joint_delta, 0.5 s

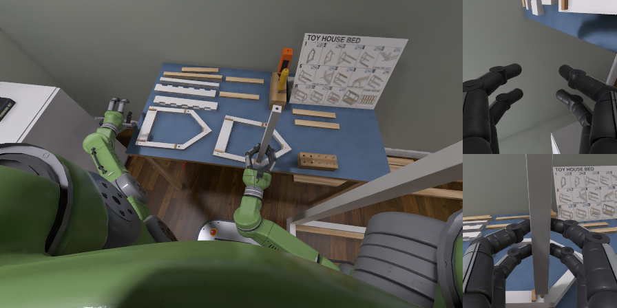R joints -63 -28 2 116 -66 -83 -155, 412 -63 145, 99 -12 0, -12 -99 0, 14, tips 18 -14 145, 18 16 145, -18 16 145, -18 -15 145. L joints 50 -12 69 19 91 -44 -91, 579 558 83, 93 18 -31, -34 14 -93, 45, tips 18 30 147, 18 -31 147, -18 -31 147, -18 30 147. Torso joints 673. Base. Camera 93 9 738, 44 6 -90, 13 -99 0

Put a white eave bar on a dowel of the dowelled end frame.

R496506497489500489503486t500535477i500450459m500451460r500548462 L500500500500500500500501t500500499i500500500m500500500r500500500 B500500500
